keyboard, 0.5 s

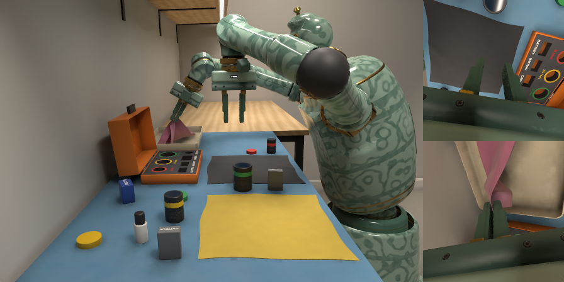R -139 192 1125, -52 86 1, 86 52 -4, 3. L 54 144 818, -1 100 -2, -100 -1 3, 29. Base. Camera 1087, -1 24 97, 100 3 0

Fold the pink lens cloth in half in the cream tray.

R> a9 r14 w7 l3 z2
